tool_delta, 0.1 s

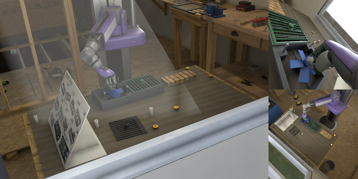R -183 769 1468, 11 99 -8, 86 -14 -49, 14, tips 15 31 121, 24 61 122, 6 57 123, -8 29 64, -17 31 56. Base. Camera 870, -3 48 88, 100 7 0

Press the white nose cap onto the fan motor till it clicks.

R499500500500500500487t501511497i499494499m500493497r499500498l501500501
